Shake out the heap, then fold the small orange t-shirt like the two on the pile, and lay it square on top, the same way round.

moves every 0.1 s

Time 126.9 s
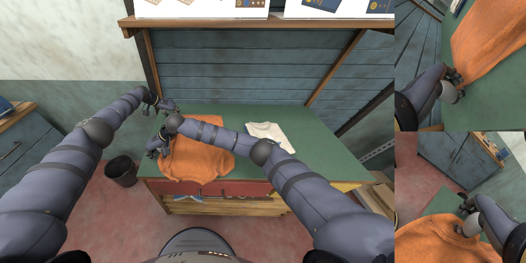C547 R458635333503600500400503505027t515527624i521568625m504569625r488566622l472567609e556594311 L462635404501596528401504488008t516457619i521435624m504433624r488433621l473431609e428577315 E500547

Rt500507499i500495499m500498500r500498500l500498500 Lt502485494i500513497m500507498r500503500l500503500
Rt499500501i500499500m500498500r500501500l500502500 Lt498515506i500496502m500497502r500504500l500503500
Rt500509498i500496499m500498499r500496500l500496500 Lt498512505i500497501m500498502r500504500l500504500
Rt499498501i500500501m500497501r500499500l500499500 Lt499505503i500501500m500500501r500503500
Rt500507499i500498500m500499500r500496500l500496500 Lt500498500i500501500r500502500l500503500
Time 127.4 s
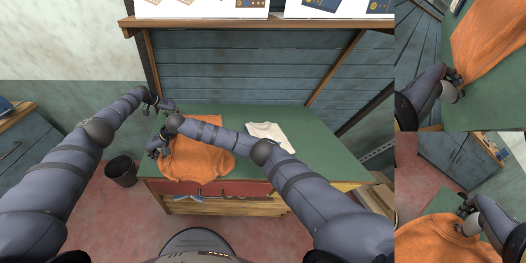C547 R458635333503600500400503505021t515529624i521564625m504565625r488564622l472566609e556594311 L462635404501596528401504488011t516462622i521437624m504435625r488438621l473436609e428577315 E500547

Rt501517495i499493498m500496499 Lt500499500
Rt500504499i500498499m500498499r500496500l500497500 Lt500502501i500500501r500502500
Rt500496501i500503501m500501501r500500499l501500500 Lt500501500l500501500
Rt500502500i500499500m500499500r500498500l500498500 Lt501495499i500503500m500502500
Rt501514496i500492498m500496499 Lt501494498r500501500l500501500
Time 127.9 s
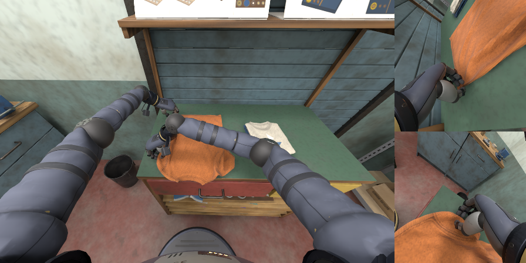C547 R458635333503600500400503505011t515536623i521561624m504563625r488561622l472563609e556595311 L462635405501596528401504488007t516459622i521438625m504437624r488440621l472438609e428577315 E500547

Rt502521492i499487496m500493498r500498500l500498500 Lt500496499m500502500l500501500
Rt499494503i500502502m500498501r500501500l500501500 Lt500496499i500504499m500502500r500502500l500502500
Rt500500501i500500501m500500501r500498500l500498500 Lt500492497i500506498m500503499
R499501500t502514494i500492497m500497499r500497500l500497500 L497503500t501488495i500509497m500504498
Rt503524488i499485494m500492497r500495500l500495500 Lt503481490i500514495m500507497r500501500l500501500
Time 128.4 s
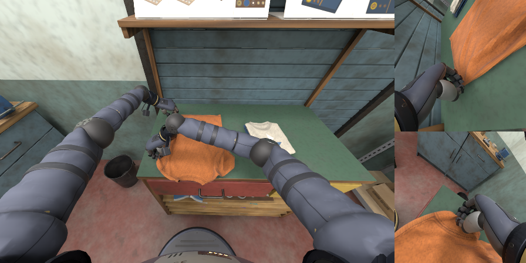C547 R458635333503600500400503505000t515544621i521557624m504558624r488558622l472560609e556595311 L462635404501596528401504488000t516453620i521440624m504441623r488442621l472440609e428577315 E500547

Rt503518492i499489496m500494498 Lm500505498
Rt502514494i500490497m500498499 Lt502484492r500501500l500501500
Rt504520490i500485495m500496498r500499500l500499500 Lt503479488i499518493m500504499r500501500l500501500
Rt503520490m500495498r500499500l500499500 Lt504478487i498519493r500501500l500502500
Rt504526485i499482492m501493497r500498500 Lt504477486i498520492m500505499r500502500
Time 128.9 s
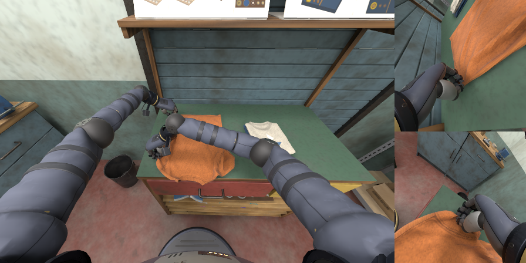C547 R458635333503600500400503505000t515546621i522557625m504555623r488554622l472556609e556595311 L462635404501596528401504488000t516450619i521440625m504447622r488443621l472442609e428577315 E500547

Rt505528484i498480491m501493497l500498500 Lt504477486l500502500
Rt505528484m501492497 Lt504476486i499521492r500502500
Lt504476485m501503499
Rt505527484r500499500 L500503501i499522491r500501500l500501500
R500501501t505528484i497479491m500491496l500499500 L500503501t505475485i501523491m501504499r500501500l500502500
Li502522491r500501500
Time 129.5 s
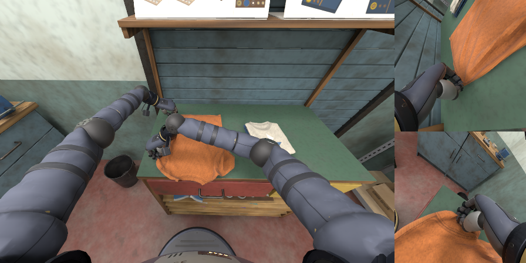C547 R458635333503600500400503505000t514548621i521558625m505555624r488553622l472554609e556595311 L462635404501596528401504488000t515450620i516441625m504449622r488446622l472444609e428577315 E500547

Rt506528483i499478490r500499500 Lr500501500
Rt507528483 Lr500501500
Ri502476490m501490495 Li504523490
Rr500499500l500499500
Rm500495498
Li504523491
hold
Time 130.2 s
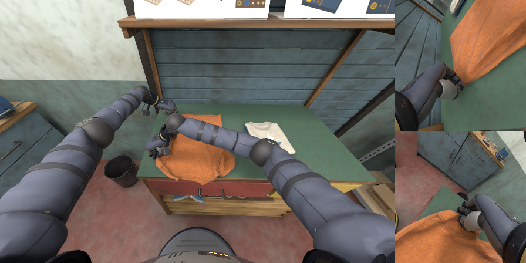C547 R458635333503600500400503505000t515551620i523558626m504550623r488551622l472553609e556595311 L462635404501596528401504488000t515449620i516441625m504449622r488447621l472445609e428577315 E500547

R500498500 L500500500
R499494500m501495497r500499500 L500498500t505474484m500504498r500501500l500501500
R499490500 L502495500
R499487500 L503491500i503523490
R498485500 L503489500501500500500
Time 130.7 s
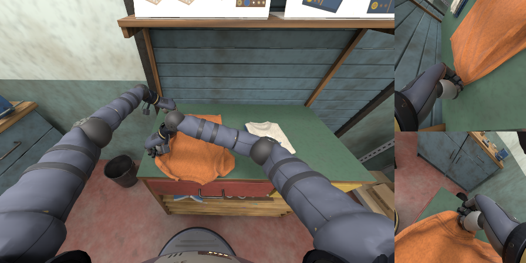C547 R458631333503600500400503505000t515551620i523558626m504550623r488550622l472553609e556593312 L463633404500596528401504488000t517449620i519440626m504450622r488448621l472446609e427576315 E500547

R498485499 L503490500
R498486499 L503491500i495523490
R499487500t505525484 L502491500501500500500t504488492i496513494r500501500
R499489500 L502492499m501503499l500501500
R499491500 L501494499t506490493i500512494
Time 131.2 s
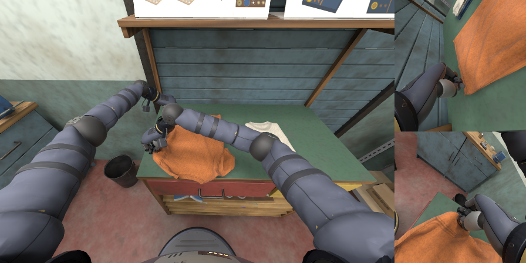C547 R457624333503600500400503505000t515551620i523558626m504550623r488550622l472553609e555589313 L464628404500596529401504488000t512436613i519452622m503450622r488449622l472446609e424574314 E500547

hold
L500499500t507490493
L501500500
hold
Lt506495498i501509497m502503499
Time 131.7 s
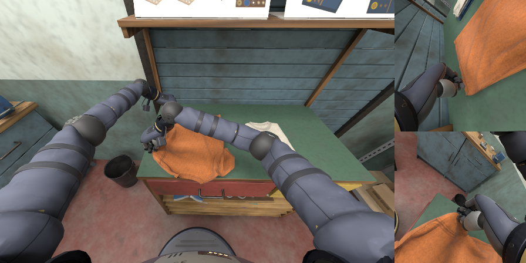C547 R457623333503600500400503505000t515551620i523558626m504550622r488550622l472553609e555589313 L465627404500596529401504488000t512436613i519452622m503449622r488449621l472447609e424574314 E500547

Lt504502503i502504498m501500500
Lt502507505i501501498m500498500
L500500500499499500500t500511506i500499498m499497500r500499500l500499500
L500501499498498499500t499520509i501495500m499495501r500496500l500496500
L499501499497497499500t498532512i502488502m500489503r500492500l500492500
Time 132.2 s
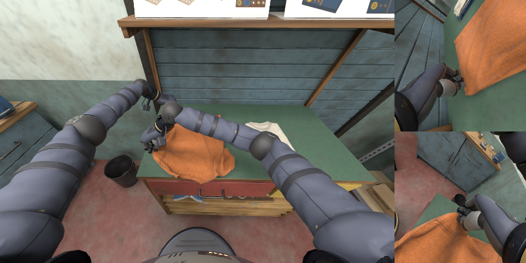C547 R457623333503600500400503505000t515551620i523558626m504550622r488550622l472553609e555589313 L465628404501596528401504487000t514437615i523450621m503449622r488448621l472446609e424574314 E500547

L498502499496497499500t498530511i502490502m499492503
L498502499496496499500t498530509i502485503m500487502r500491500l501492500
L499502499496495499500t498525507i502491502m500495501r500498500l500498500
L498503499496496499500t500518501i499490501m501491500r500491500l500491500
R500499500 L498503499496496498500t501505500i498499501m501499500r500498500l500498500
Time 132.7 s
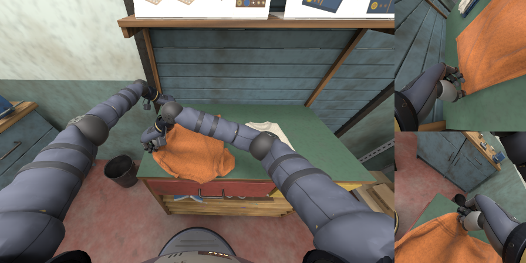C547 R457623333503600500400503505000t515551620i523558626m504550622r488550622l472553609e555589313 L464629403501598520402505479019t512470626i525436623m503436625r488437621l472436609e426574315 E500547

L499503499496496498500t501509499i498492501m501492500r500491500l500491500
L499503499496497499500t501502500i498498501m500499501r500498500l500498500
L499503499497498500500t501509500i499491501m500491501r500491500l500490500
L499503499499498500500r500493500
L499505499i499495500
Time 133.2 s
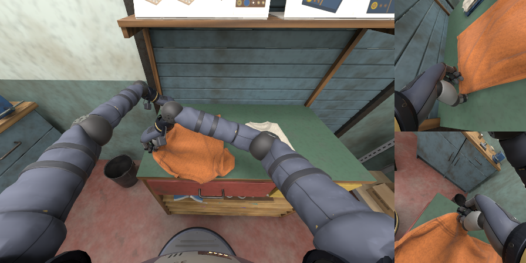C547 R457623333503600500400503505000t515551620i523558626m504550622r488550622l472553609e555589313 L463631403502599515404506473040t514480625i522425625m504426626r487426622l472424609e427574315 E500547

L499506500i499499500
L501506500t501500499m500500499
L501507500
L500507500
L500505500
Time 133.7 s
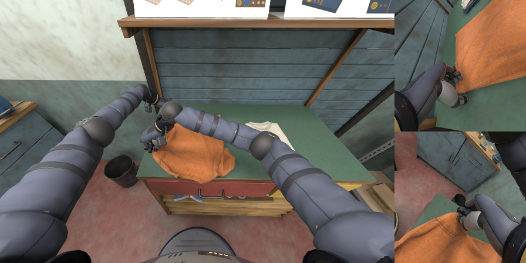C547 R457623333503600500400503505000t515551620i523558626m504550622r488550622l472553609e555589313 L463634403502599515404506473042t515482624i521424625m504425625r487424622l472422609e429576315 E500547

L500504500
L500504500
L500505500499500500500
hold
hold
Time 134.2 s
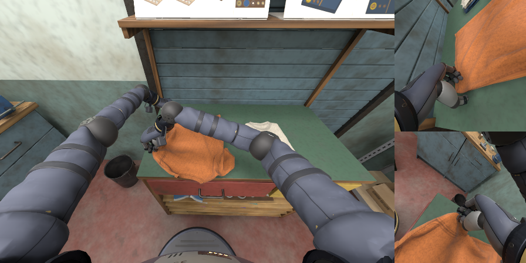C547 R457623333503600500400503505000t515551620i523558626m504550622r488550622l472553609e555589314 L463635403501599514404505473043t514482624i521424625m504425625r487424622l472422609e431576316 E500547

Lt501499500r500504500l500504500
Lt501494499i500503499m500501500r500505500l500505500
Lt501488498i499506499m500503500
L500504500t502483497i499508499m501504499
Lt502483497i500507499m501504499r500502500l500501500
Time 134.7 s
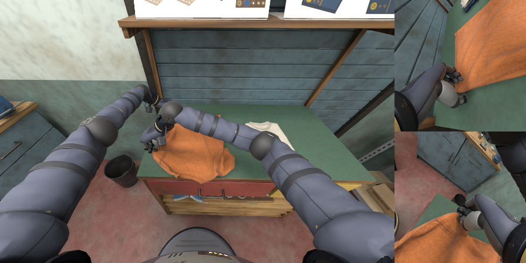C547 R457623333503600500400503505000t515551620i523558626m504550622r488550622l472553609e555589314 L463635403501599514404505473031t515475623i521430624m504427625r487429622l472427609e431576316 E500547

Lt500505502i500497501m500499501r500497500l500497500
Li501494502
Lt499511502i501495502m500500501r500499500l500499500
Lt500509501i501497501
Lt500505501i500501500m500503500r500502500l500503500
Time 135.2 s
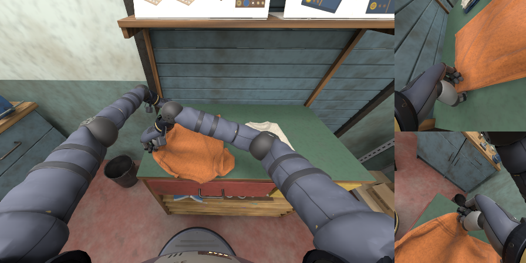C547 R457623333503600500400503505000t515551620i523558626m504550622r488550622l472553609e555589314 L463635403502599514404506473031t515474623i521428626m504428625r488428622l472425609e431576316 E500547

Lt500499500i500503499m500501499r500506500l500506500
L499504500t501492499i499506499m500502499
Lt501485497i499509498m500503499
L501504500i500508498
L502503501t501489497i500507499m500503500r500502500l500502500
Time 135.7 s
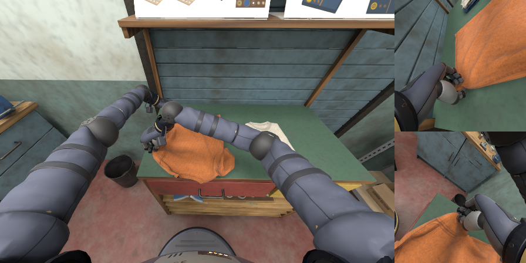C547 R457623333503600500400503505000t515551620i523558626m504550622r488550622l472553609e555589314 L464635403502599514404506473014t516462621i520435624m504432624r488434622l472431609e431576316 E500547

L502502501t501494498i500506499m500503500r500503500l500503500
L501502500i500506499m500503500r500503500l501504500
L501502500t500497499i500505499m500503499r500503500
Lm500503500l500503500
L500502500t500498500i500504500m500502500r500502500
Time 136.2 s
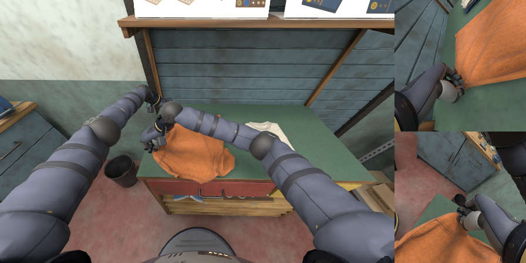C547 R457623333503600500400503505000t515551620i523558626m504550622r488550622l472553609e555589314 L465635403502599514404506473003t516456620i521440623m504436624r488438622l473436609e433576316 E500547

Lt500497500
L500502500i500504499m500502499r500502500l500502500
L500503500t500496499i500505499m500502500r500502500l500502500
L501503500t500495499m500502500r500503500l500502500
Lm500502500l500502500
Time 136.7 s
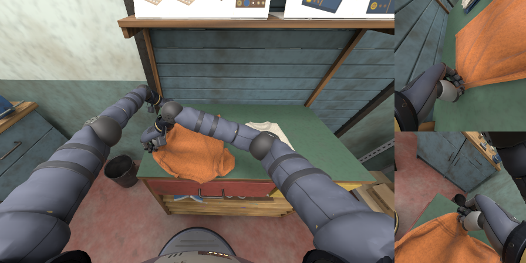C547 R457623333503600500400503505000t515551620i523558626m504550622r488550622l472553609e555589314 L465635403502599514404506473001t516456621i520442624m504439624r488441622l472439609e434576316 E500547

L501503500i500505499m500502500r500502500
Lt501494498m500502500l500502500
L501503500t501493497i500506498r500502500
Li500506498m500502499l500502500
L501503500
hold
Lm500501500
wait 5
R503499500500500501500 L502501500
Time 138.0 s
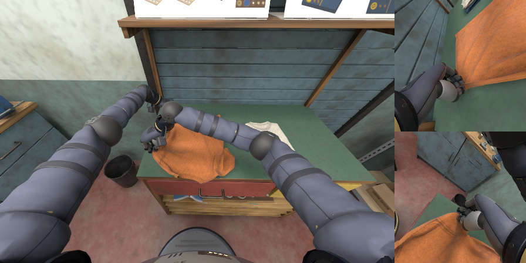C547 R457623333503600500400503505000t515551620i523558626m504550622r488550622l472553609e555589314 L465635404502599514404506473000t516456621i521442624m504442624r488444622l472442609e434576317 E500547

R507498500500500502500 L503498500501501501500
R510497500500500504500 L503495500
R511495500500500504500 L502492499502500501500t500495498
R511494499500500504500 L502491499t500500501i500503500m500499501e485495498
R511494499501500505500e519502498 L502492498502501501500t499501501i500502500
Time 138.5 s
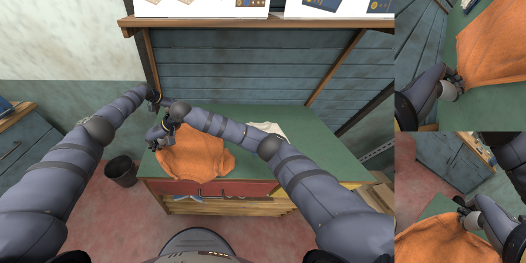C547 R462620333497600500400497505000t515551620i523558626m504550622r488550622l472553609e562591313 L466632403500599517404505473000t516457621i521442625m504442624r488444622l472442609e429575315 E500547

R512495499500500505500 L506491499502501502500r500501500
R514495500500500505500 L508491499502501502500t500499500i500503499m500501500r500502500l500501500
R512495500500500504500 L511491499501501503500
R511496500500500504500 L511491499501501504500
R508497499500500503500 L511492499502501503500l501501500
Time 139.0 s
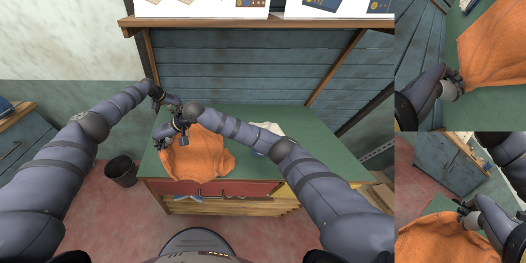C547 R468618333488599501401488505000t515551620i523558626m504550622r488550622l472553609e571593311 L471628403496598520403501475000t516458623i521443625m504442625r488446622l472443609e427572316 E500547

R507497500500500502500 L509495499501501502500
L505497500
L502499500t500498499
L501500500501500500500
hold
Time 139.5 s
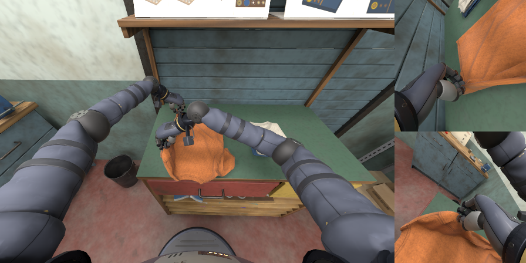C547 R470617333486599501401486505000t515551620i523558626m504550622r488550622l472553609e573593310 L474626403494598521403499476000t516458622i521443625m504442625r488446622l473444609e427571316 E500547

hold
R501500500 Lt500498500
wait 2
Lr500501500
Lm500501500l500501500
Lt500498499
hold
